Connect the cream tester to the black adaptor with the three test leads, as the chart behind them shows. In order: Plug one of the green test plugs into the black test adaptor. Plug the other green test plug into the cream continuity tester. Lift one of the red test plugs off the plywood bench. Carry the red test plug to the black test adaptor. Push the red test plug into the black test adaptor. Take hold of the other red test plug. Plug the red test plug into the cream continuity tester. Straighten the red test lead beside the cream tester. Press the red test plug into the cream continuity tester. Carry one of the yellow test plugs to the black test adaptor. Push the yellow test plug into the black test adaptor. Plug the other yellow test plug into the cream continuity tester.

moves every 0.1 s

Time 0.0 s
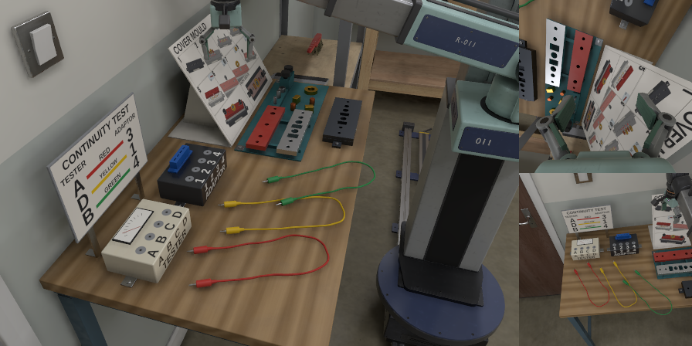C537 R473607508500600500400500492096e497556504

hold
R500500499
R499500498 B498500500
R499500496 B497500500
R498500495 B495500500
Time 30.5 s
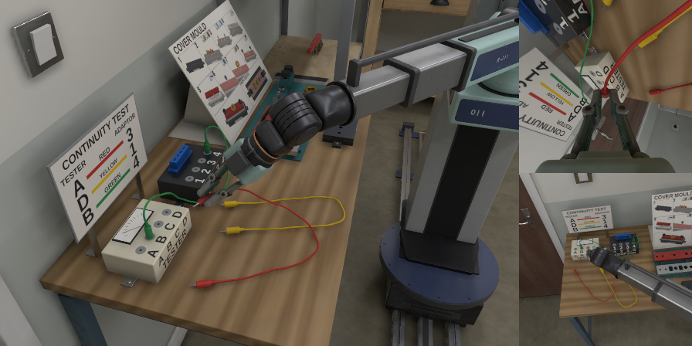C537 R470633407430572497560556444012e530594423

R502474532541466500500
R502477534541467499500
R501480537541467498500
R500483539542467497500
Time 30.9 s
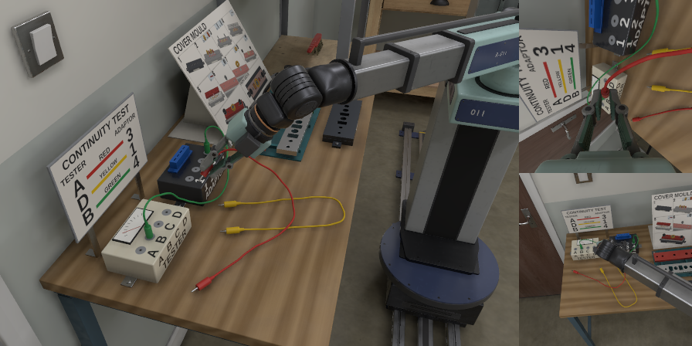C537 R470625420431572504572569504012e531586430

R500486540542466496500
R499489540541466495500
R498492540541466494500
R496496540541467493500
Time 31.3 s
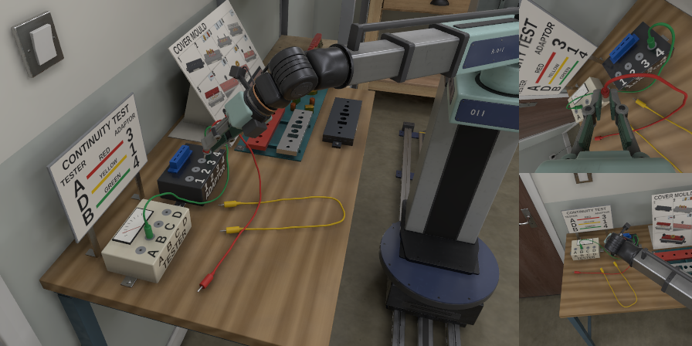C537 R469621434431572511561549563013e530583439

R495499539541467492500
R493504539540468491500
R488514542533473492500
R484526543525480494500
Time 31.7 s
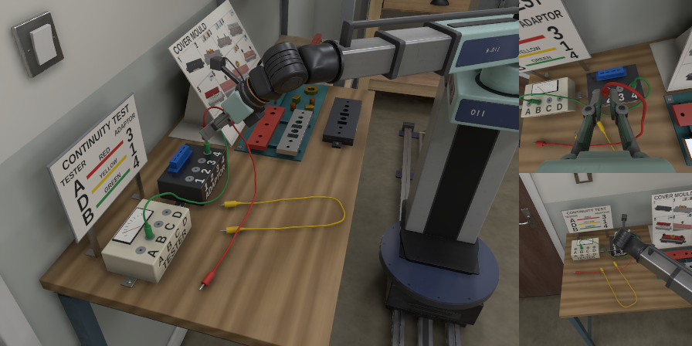C537 R466623448432571519535508593013e528584447

R484536534514488496500
R488539521
R493533509
R497523504
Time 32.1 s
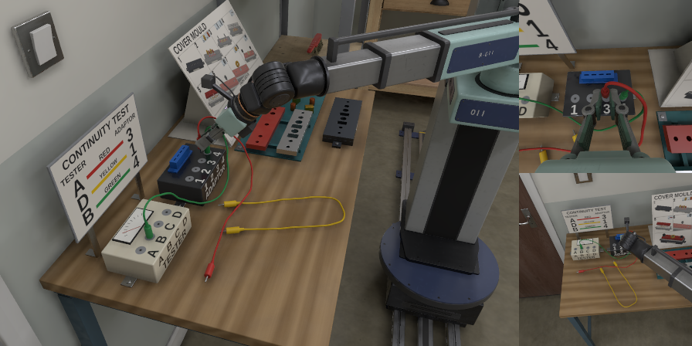C537 R462636455432571520528499596013e523595454

R499512501
R500505500
hold
hold
hold
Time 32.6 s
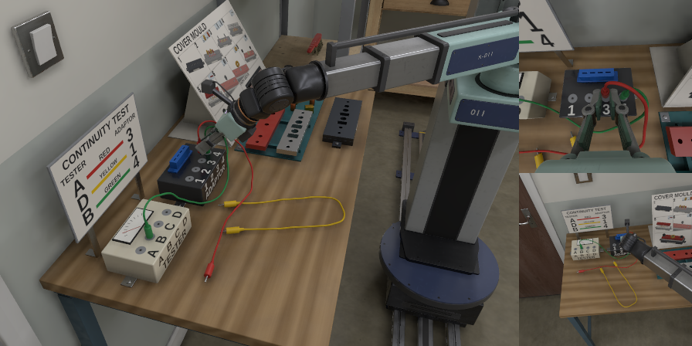C537 R462638455432571520528500596013e523598454

R500503500
R500506501
R500509501
R500509501
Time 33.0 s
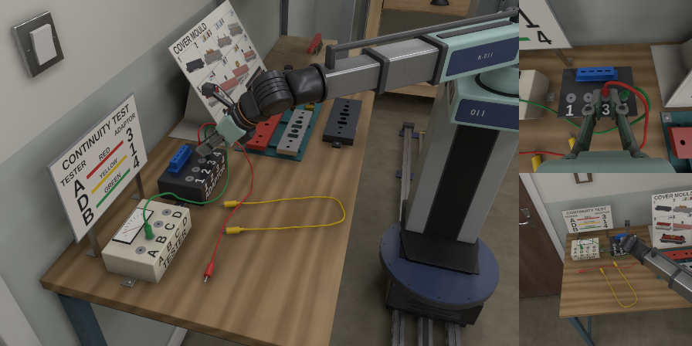C537 R462640456432571520528500596013e523599455

R500509500
R500508500
R500506500
hold
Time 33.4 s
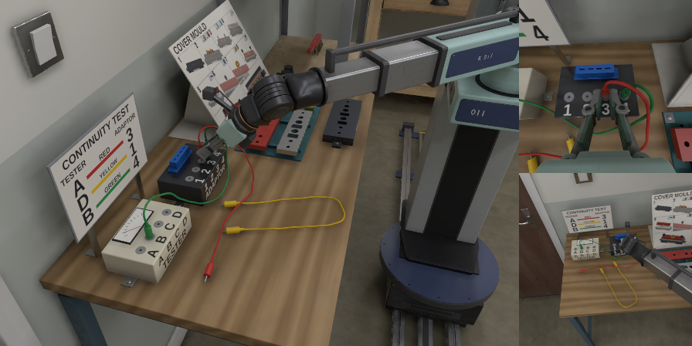C537 R462642456432571520528500596013e523601455

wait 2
R500502500
R500503500
R500507500
R500512500
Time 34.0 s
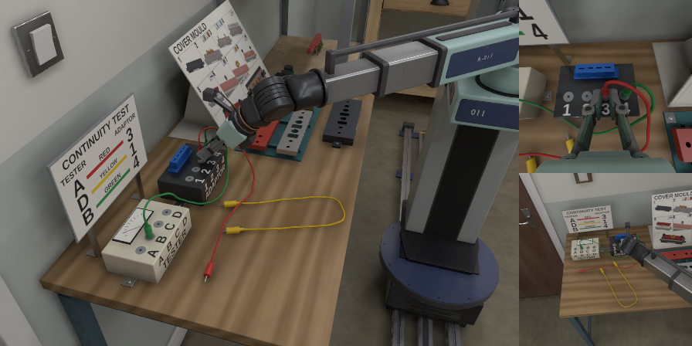C537 R462643455432570520528500596012e523602455

R500515500
R500517500
R499514500
hold
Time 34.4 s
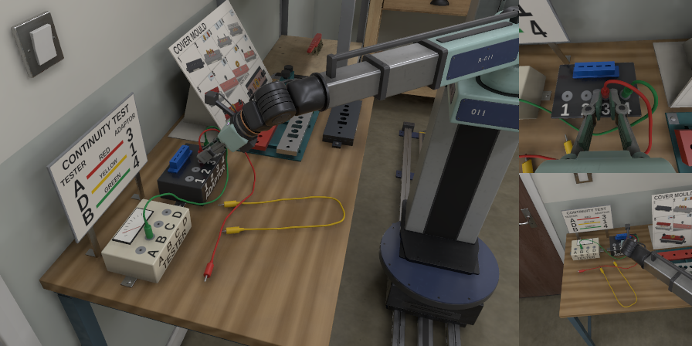C537 R462644455430569520527500596012e524604454

hold
hold
R499508501
R500503501
R500500501
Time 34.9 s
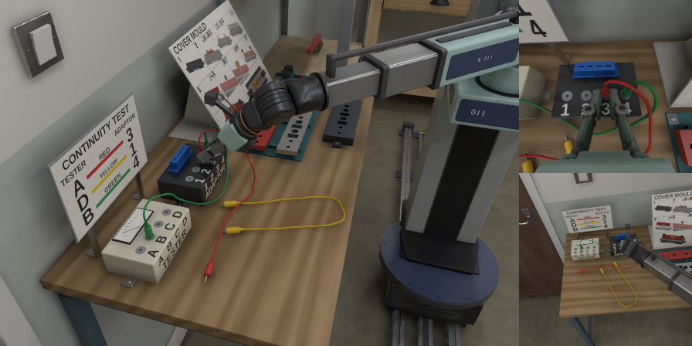C537 R462644455431570520527500596012e524604454

R500499500
R500498500
hold
hold
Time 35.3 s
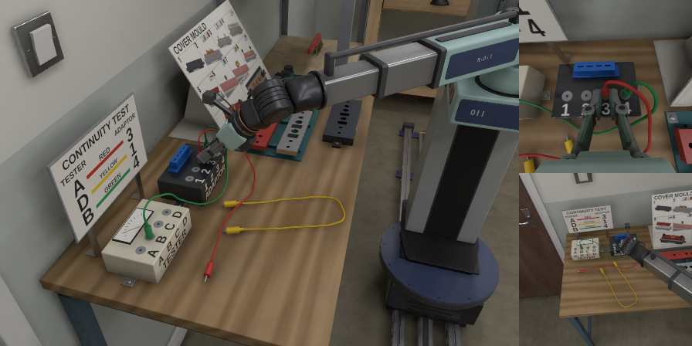C537 R462644455432571520528500596012e523603454

R500499501500500500510
hold
hold
hold
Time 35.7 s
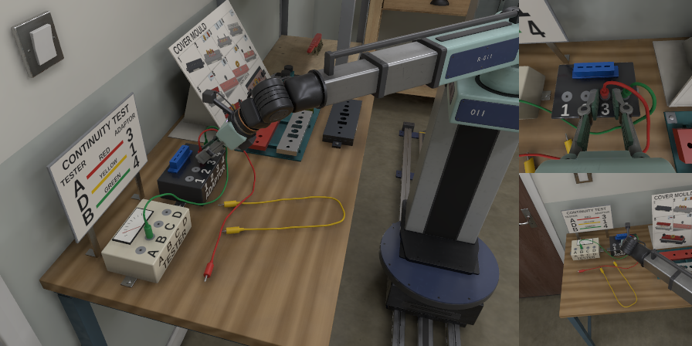C537 R462644456432571520528500596023e523603455

R502498499
R507493497
R516484494
R526473489
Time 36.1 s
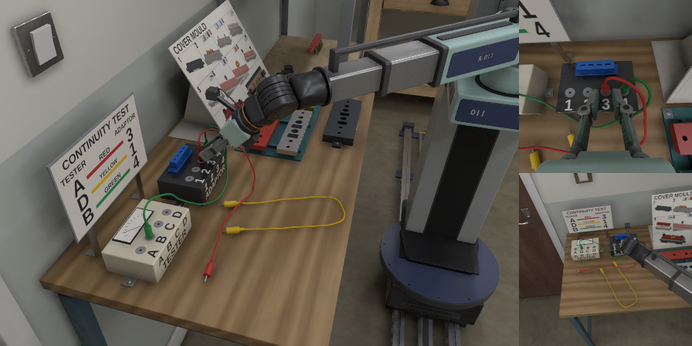C537 R465641454432571520528500596023e525601454

R532466482493503500511
R533464474480508500500
R528470468467514498500
R520478466458519496500
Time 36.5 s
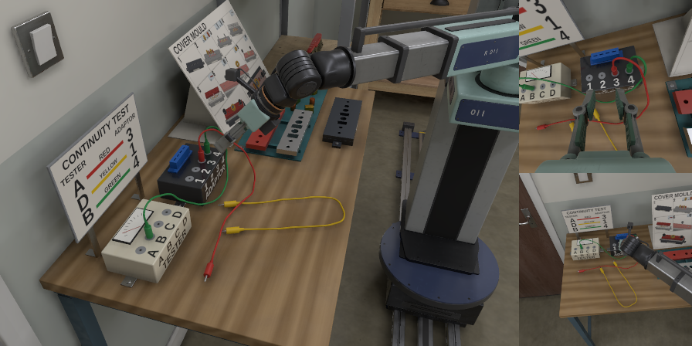C537 R476629445435575508538523589034e535589452

R513485464454522493500
R508491461453523490500
R504495458454524486500
R500499455456524483500
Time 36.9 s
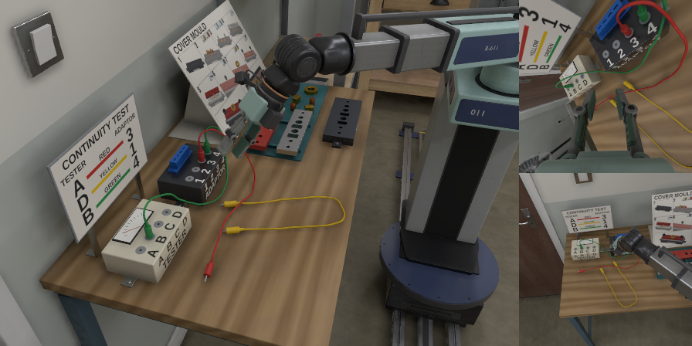C537 R479626432444581481565557551034e534583454

R497503453458524480500
R495507451459523478500
R493511451461523475500
R491514451463522473500
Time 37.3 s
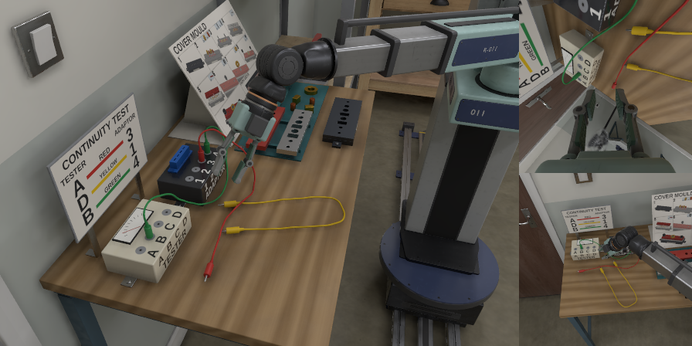C537 R478628415458579456588548502034e526584451

R489518451466521471500
R488522452469519470500
R487526456475516473500
R488528461482511479500
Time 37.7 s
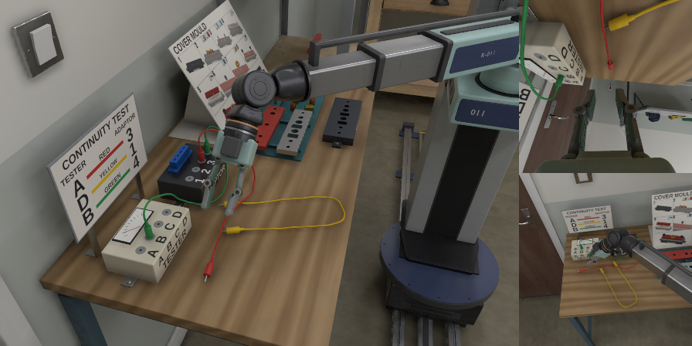C537 R474636398473573437595510470034e513593446

R490527470489506487500
R493522479
R496515489498501498500
R499507495
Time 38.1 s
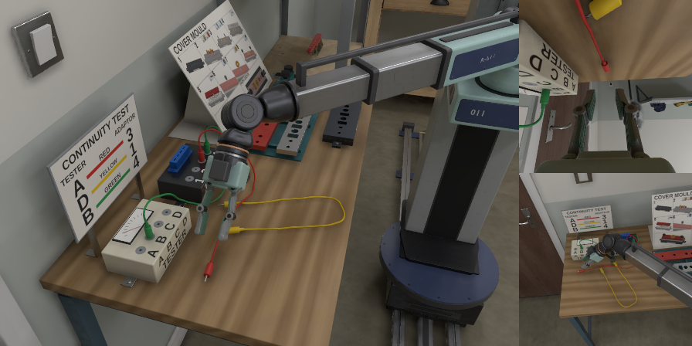C537 R472643391476570433594500466034e508602441

hold
hold
hold
R499507498
R498514496
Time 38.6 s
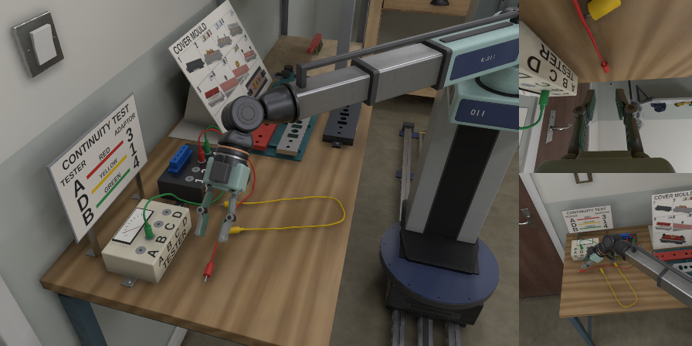C537 R472644391476570433594500466034e508603440

R496525492
R495531490
R496531489500501500500
R497527490
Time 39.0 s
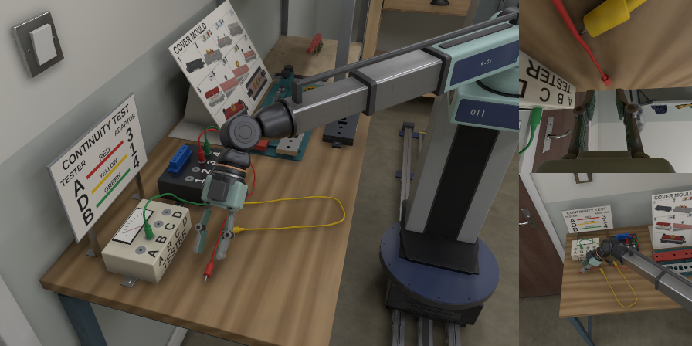C537 R470653388476570433594500466034e506611437

R498519493
R499512495
hold
R500502499
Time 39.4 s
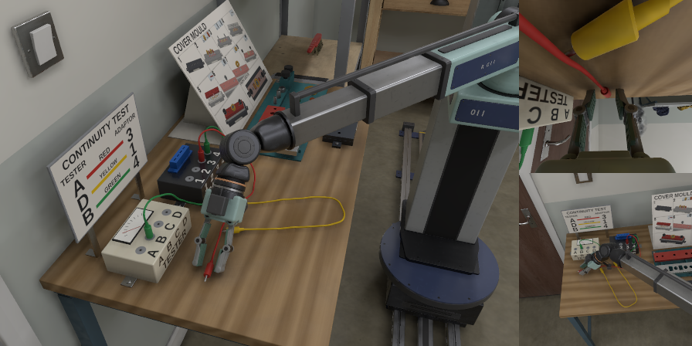C537 R470659386475570433594500465034e506616435

hold
R500501500500500500466
R500500500
hold
hold
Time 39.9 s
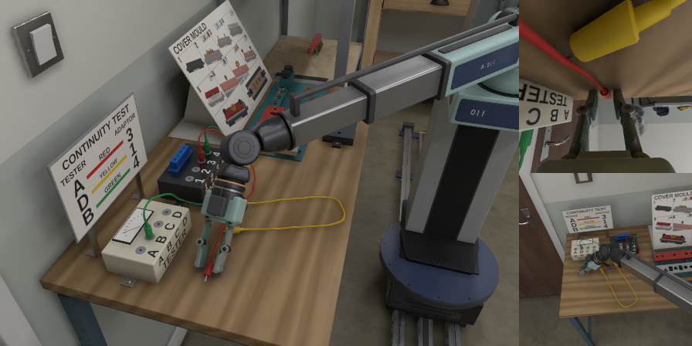C537 R470659386475570433594500465016e506616435

hold
hold
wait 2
R501494501
R501485502501499500500
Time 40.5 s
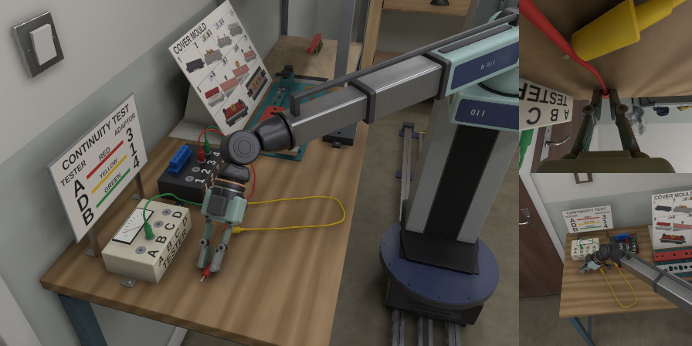C537 R470658386475570433594500466013e506616435

R501471504503498504500
R499459506507495509500
R497453505516490518500
R494452503524485526500
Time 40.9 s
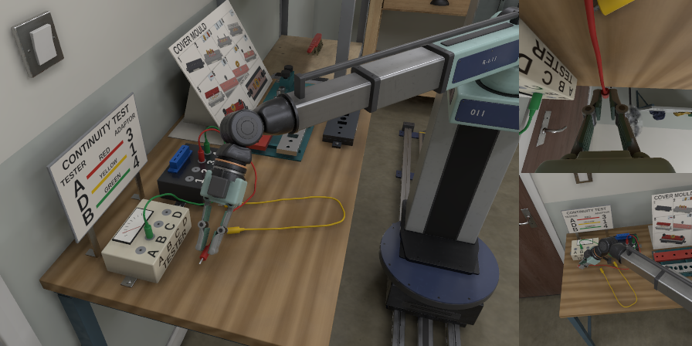C537 R470646387472573438595512472013e508604435

R490456501530481530500
R487460500534478531500
R484464499537477529500
R481468498539476526500
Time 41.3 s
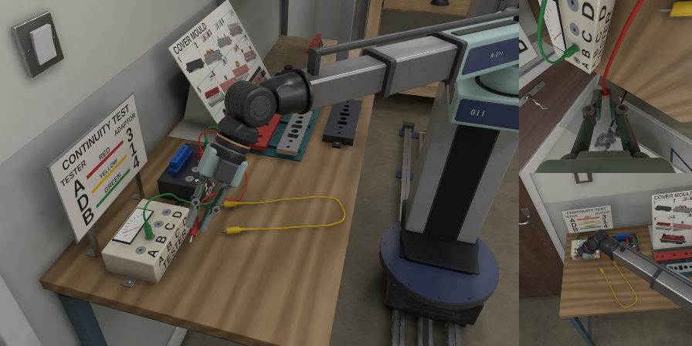C537 R466632388457580459586551508013e512588424

R478472496541476523500
R476476496543476521500
R475481495545476517500
R475486496547476514500
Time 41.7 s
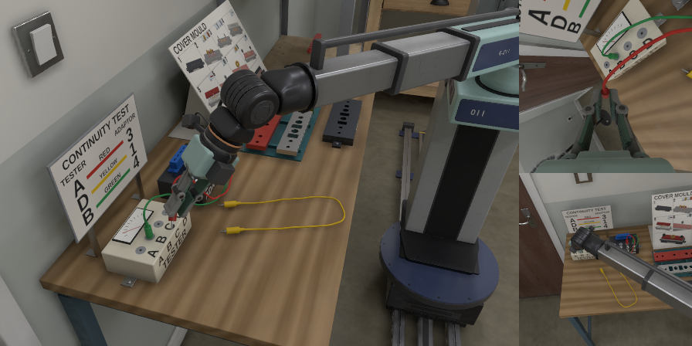C537 R458623386443581485561554558013e510579409

R474492496548476510500
R474499497548477507500
R471512497542481504500
R468525498533485502500
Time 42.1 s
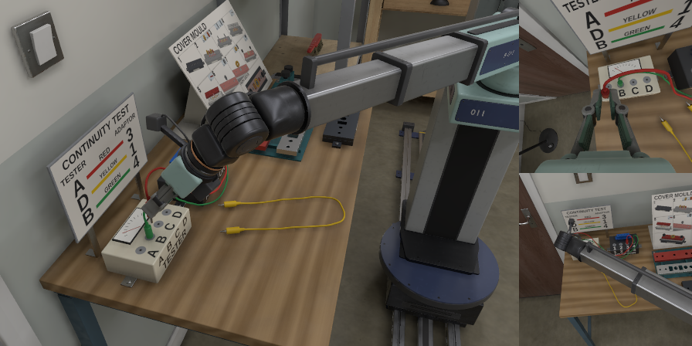C537 R448622385435575512535515592013e505581393

R474536499520491501500
R483540500
R492534500503499500500
R497524500
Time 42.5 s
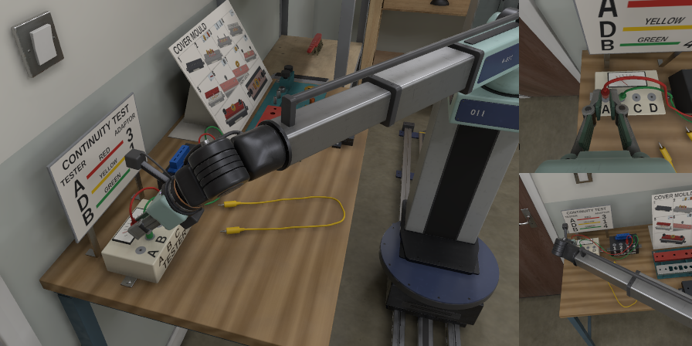C537 R441635384433571520528498596013e499595388

R499512500500500500500
hold
hold
hold
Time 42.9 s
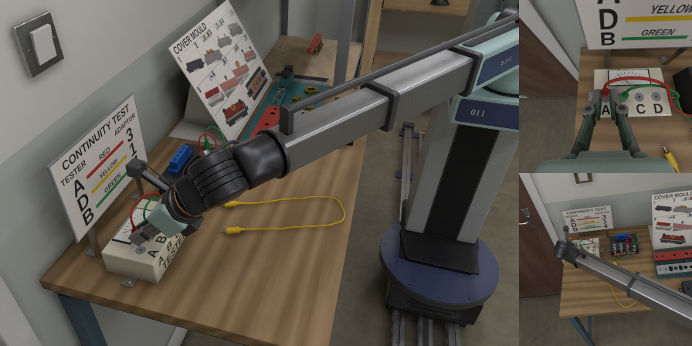C537 R441638384433571521528498596013e499597388

R501503500
R501506500
R501509500
R500510500
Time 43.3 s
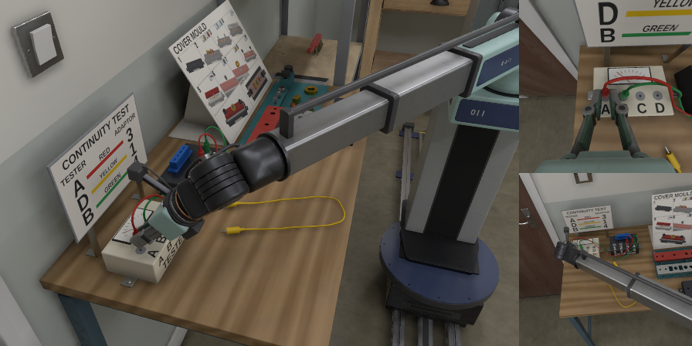C537 R441640384433571521528498596013e499599388

R500509500
R500508500
R500506500
hold
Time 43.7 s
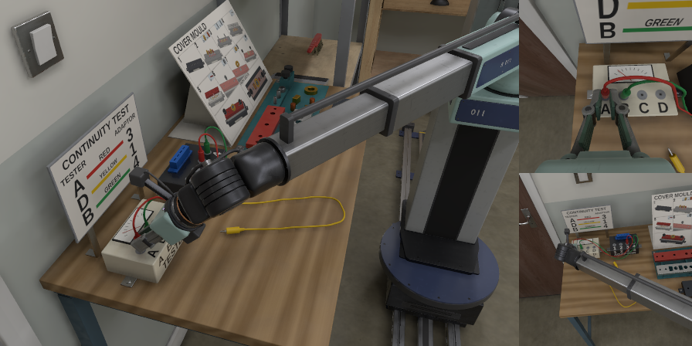C537 R441642384432571520528499596013e499601388

hold
hold
R500506500
R500511500
R500515500
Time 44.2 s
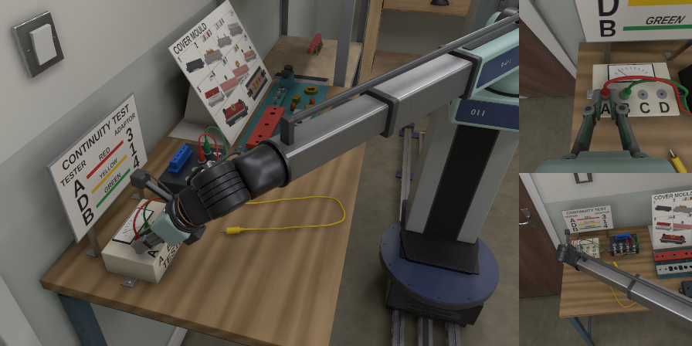C537 R441643384432570520527499596013e499602388

R499516500
R499514501
R499512501
R499508501
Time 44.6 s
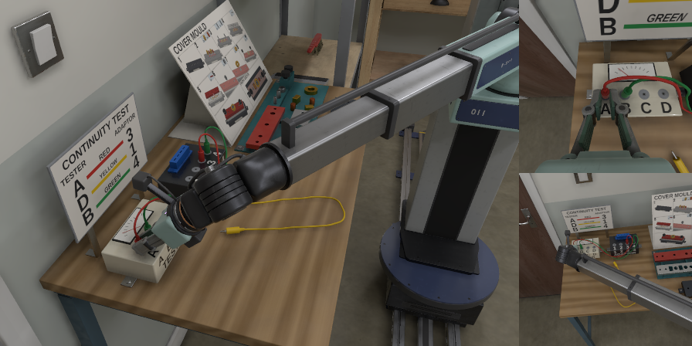C537 R441644384431570520527499596013e500604388

R499504501
R499501501
R499500501
R500499501
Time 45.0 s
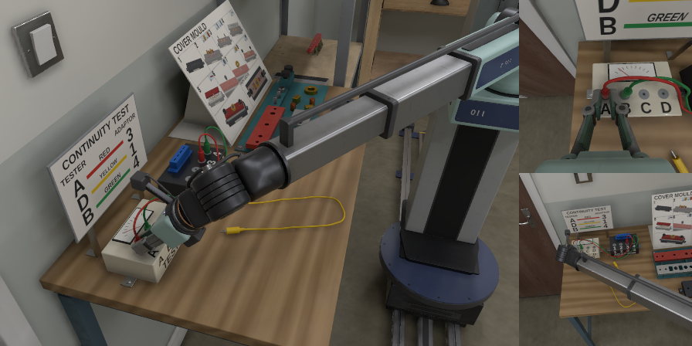C537 R441644384432571520527499596013e499603388

hold
hold
R500503501
R500506501
R500509500
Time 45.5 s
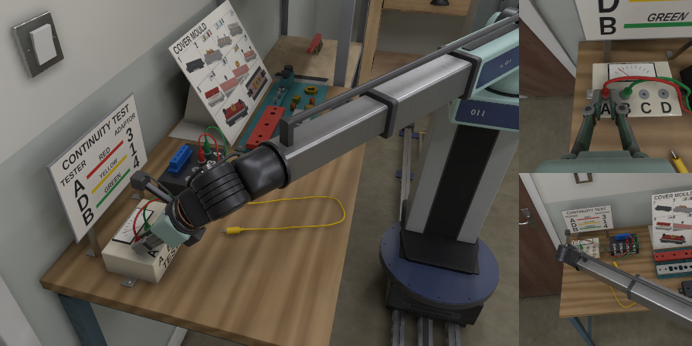C537 R441644384432571520527499596013e499603389

R500512500
R500513500
R499515501
hold
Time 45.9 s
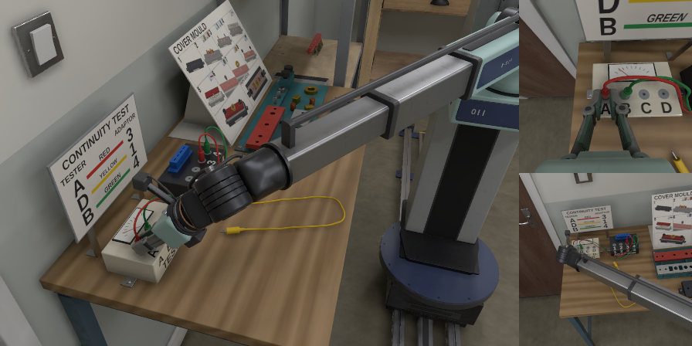C537 R441644384431569520527499596013e500604388

hold
R499509501
R499503501
R499501501
R500499501
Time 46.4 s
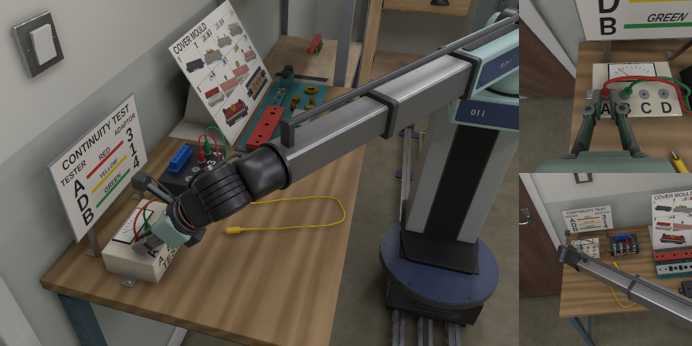C537 R441644384432570520527499596013e499603388

hold
R500499501
hold
hold
R500499501500500500510
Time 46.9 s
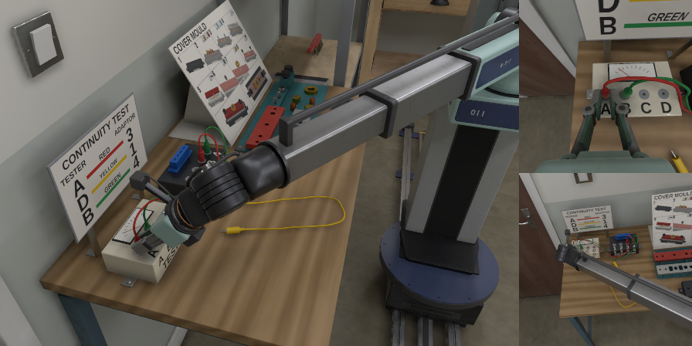C537 R441644384433571520527499596013e499603389

R500498501500500500509
R499489501
R497481500
R494480501
